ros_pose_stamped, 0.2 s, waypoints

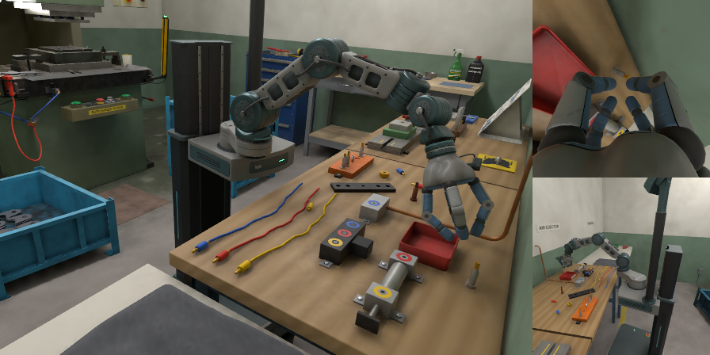R 819 -32 105, 54 -20 -82, 30 -87 40, 30, tips 0 -25 158, 24 0 157, 0 24 157, -24 0 157. Base. Camera 1023 -812 492, -66 65 -39, 68 73 5
pose: {position: {x: 0.8188, y: -0.0322, z: 0.1050}, orientation: {x: 0.932, y: 0.203, z: 0.254, w: 0.161}}
gripper: {position: 0.0299}
thumb: {thumb_x: 0.0000, thumb_y: -0.0246, thumb_z: 0.1576}
index: {index_x: 0.0244, index_y: 0.0000, index_z: 0.1571}
middle: {middle_x: 0.0000, middle_y: 0.0243, middle_z: 0.1573}
ring: {ring_x: -0.0244, ring_y: 0.0000, ring_z: 0.1572}
base: {forward: 0.0000, left: 0.0000, turn_left: 0.000}

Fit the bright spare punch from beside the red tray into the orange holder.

pose: {position: {x: 0.8257, y: -0.0337, z: 0.0978}, orientation: {x: 0.932, y: 0.204, z: 0.250, w: 0.163}}
gripper: {position: 0.0303}
thumb: {thumb_x: 0.0000, thumb_y: -0.0244, thumb_z: 0.1578}
index: {index_x: 0.0248, index_y: 0.0000, index_z: 0.1573}
middle: {middle_x: 0.0000, middle_y: 0.0248, middle_z: 0.1575}
ring: {ring_x: -0.0247, ring_y: 0.0000, ring_z: 0.1574}
base: {forward: -0.0001, left: 0.0000, turn_left: 0.000}
